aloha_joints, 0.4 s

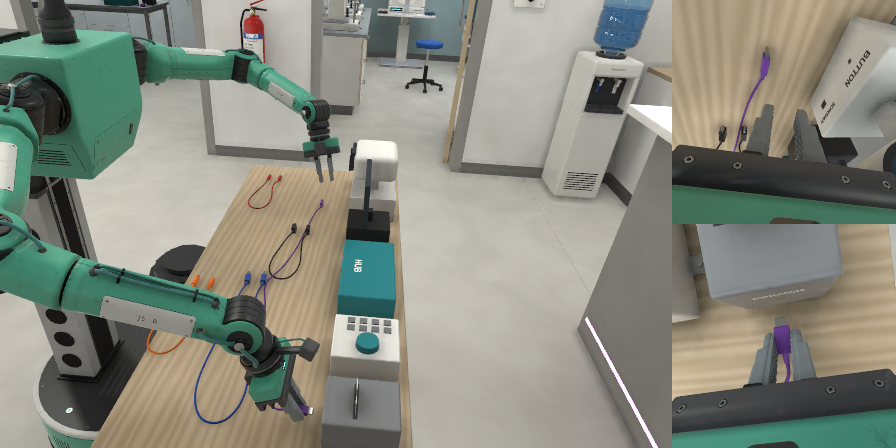R joints 71 64 -90 71 83 -47 10, 693 -573 865, 41 0 -91, -1 -100 -1, 15. L joints 77 50 -91 92 -92 57 -49, 665 242 923, 21 -34 -92, 98 5 21, 23. Torso joints 684. Base. Camera 775 -1108 1573, -5 85 -52, 100 8 4
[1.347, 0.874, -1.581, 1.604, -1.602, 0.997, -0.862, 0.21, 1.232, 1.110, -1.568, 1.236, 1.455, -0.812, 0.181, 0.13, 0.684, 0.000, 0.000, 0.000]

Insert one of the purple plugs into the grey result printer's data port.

[1.347, 0.875, -1.581, 1.605, -1.602, 0.997, -0.862, 0.21, 1.234, 1.068, -1.551, 1.160, 1.477, -0.819, 0.135, 0.00, 0.684, 0.000, 0.000, 0.000]
